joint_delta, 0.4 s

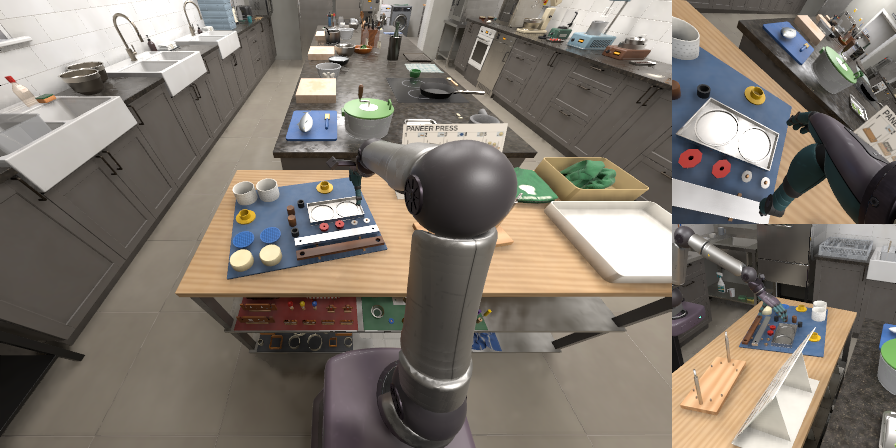R joints -11 24 -5 90 2 28 1, 631 84 1008, 0 0 -100, 100 9 0, 96, tips 15 -20 118, 21 113 120, 4 114 121, -13 114 117, -28 111 97. Torso joints 626. Base. Head 0 48. Camera 21 154 1510, 67 0 -74, 0 -100 0

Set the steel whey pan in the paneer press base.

R411611463444468452597500t500500500i500500500m500500500r500500500l500500500 B500500500
